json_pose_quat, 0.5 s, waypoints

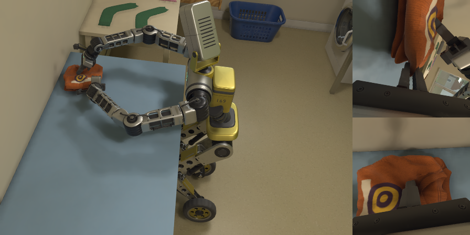R 695 -137 48, 50 12 -86, 22 -97 0, 0. L 574 -61 52, 13 -87 -47, 8 -46 88, 8. Base. Camera 179 1479 1368, -2 -72 -70, -99 -7 10
{"right": {"position": [0.695, -0.137, 0.048], "rotation": [0.031, -0.958, -0.108, -0.265], "gripper": 0.000}, "left": {"position": [0.574, -0.061, 0.052], "rotation": [0.513, 0.855, 0.066, 0.036], "gripper": 0.008}, "base": [0.000, 0.000, 0.000]}

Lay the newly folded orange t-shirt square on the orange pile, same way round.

{"right": {"position": [0.697, -0.140, 0.048], "rotation": [0.031, -0.958, -0.107, -0.265]}, "left": {"position": [0.577, -0.063, 0.052], "gripper": 0.007}}
